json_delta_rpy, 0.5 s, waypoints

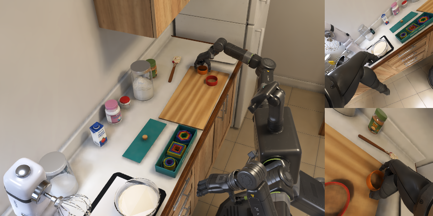R 360 -709 38, 0 0 -100, 94 -33 0, 55, tips 15 -1 124, 15 94 125, 7 44 74, -10 40 66, -22 39 59. L 301 372 285, 0 0 -100, -94 34 0, 96, tips 15 12 123, 21 -106 124, 4 -106 125, -13 -107 122, -28 -104 102. Base. Camera 372 1023 1331, 11 -72 -69, -99 -10 -6

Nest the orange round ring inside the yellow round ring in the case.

{"right": {"position": {"x": 0.4, "y": 0.0, "z": 0.2}, "grip": 0.28, "thumb": {"thumb_x": -0.9, "thumb_y": 8.0, "thumb_z": 0.1}, "index": {"index_x": 0.0, "index_y": -8.9, "index_z": 0.1}, "middle": {"middle_x": 0.0, "middle_y": -0.1, "middle_z": -0.7}, "ring": {"ring_x": 0.0, "ring_y": 0.1, "ring_z": -0.2}, "little": {"little_x": 0.5, "little_y": 0.0, "little_z": 0.1}}, "left": {"position": {"x": 0.2, "y": -0.1, "z": 0.0}}}
